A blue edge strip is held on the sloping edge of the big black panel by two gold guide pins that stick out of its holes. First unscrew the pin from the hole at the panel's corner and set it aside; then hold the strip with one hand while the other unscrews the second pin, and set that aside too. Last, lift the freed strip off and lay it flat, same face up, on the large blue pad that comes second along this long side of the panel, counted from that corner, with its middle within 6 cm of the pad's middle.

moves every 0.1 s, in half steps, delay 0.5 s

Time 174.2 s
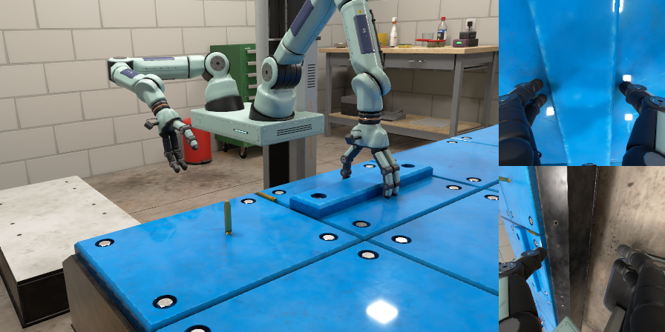C516 R446593614546576454455565562125t500426676i515573678m485573678e369528722 L582602556501600499440501580133t500578675i515423677m485423677e568460606

L495442497t500495499i500504500m500504500
L490430493t500502499i500499499m500499499
L485436490t500516499i500495498m500493498
L482444488t500517499i500492498m500491498
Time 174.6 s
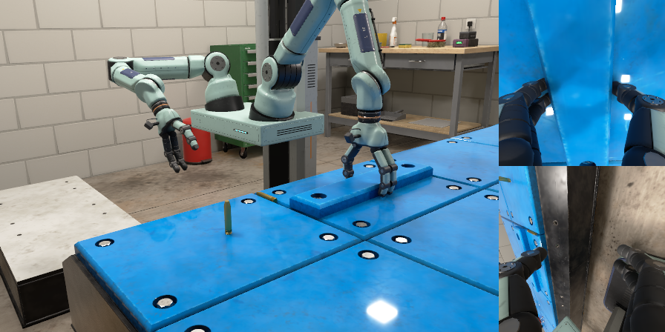C516 R446593614546576454455564562125t500426676i515573678m485573678e369528722 L582601556500600500440500580103t500559678i515434680m485435680e567459607

L485458490t500514499i500492499m500492499
L493472493
L497486498
L498496499i500499500
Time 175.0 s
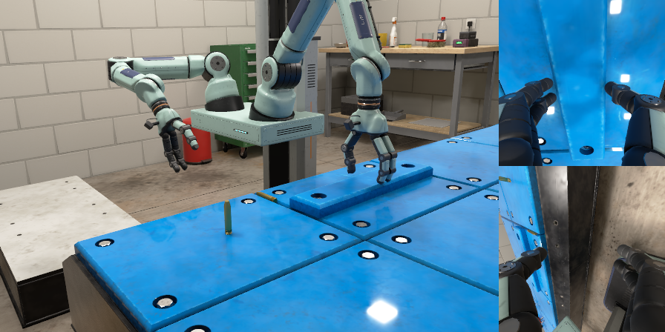C516 R446593614546576454455564562125t500426676i515573678m485573678e369528722 L580589556500600500440501580098t500557678i515436680m485437680e563452613

hold
hold
hold
hold
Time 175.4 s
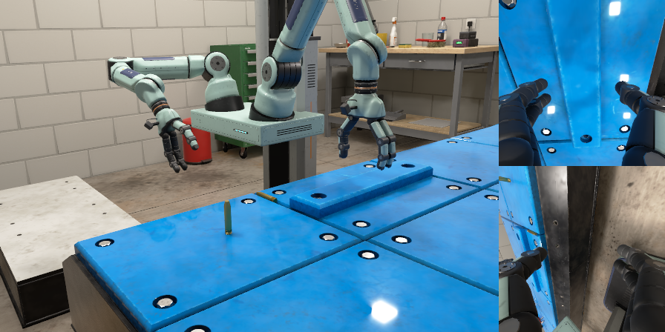C516 R446593614546576454455564562125t500426676i515573678m485573678e369528722 L578581554500600500440500580122t500573677i515428678m485428678e561450616

L499498502
L499496502
hold
hold
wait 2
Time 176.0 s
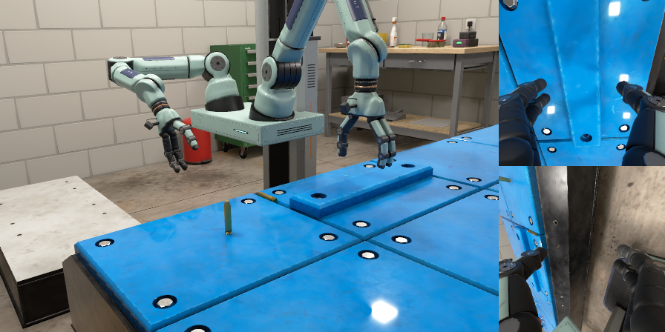C516 R446593614546576454455564562125t500426676i515573678m485573678e369528722 L578580554500600500440500580124t500574677i515428678m485428678e561450616

hold
hold
hold
hold
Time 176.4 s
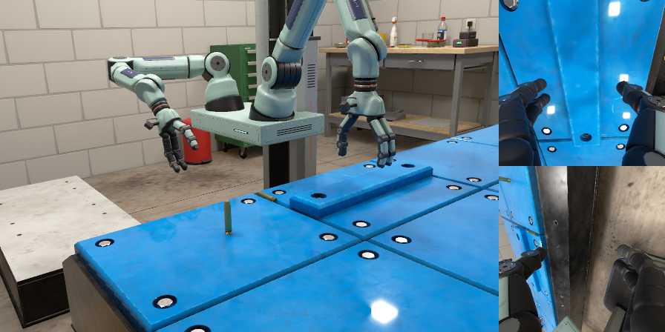C516 R446593614546576454455564562125t500426676i515573678m485573678e369528722 L578580554500600500440500580124t500574677i515428678m485428678e561449616

hold
hold
hold
hold
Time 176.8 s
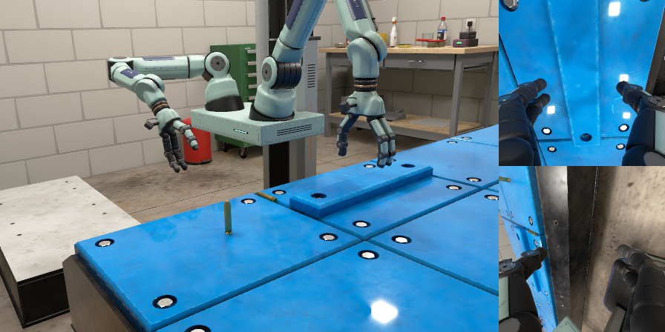C516 R446593614546576454455564562125t500426676i515573678m485573678e369528722 L578580554500600500440500580124t500574677i515428678m485428678e561449616

hold
hold
hold
hold
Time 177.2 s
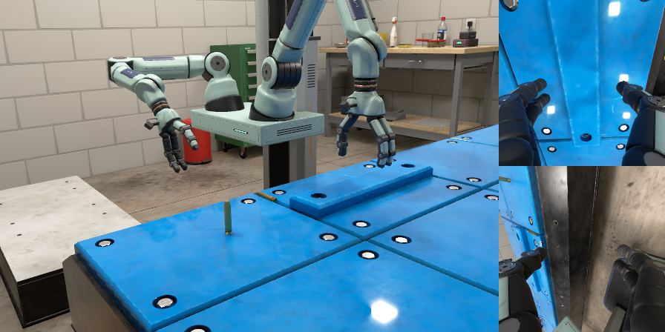C516 R446593614546576454455564562125t500426676i515573678m485573678e369528722 L578580554500600500440500580124t500574677i515428678m485428678e561449616

done
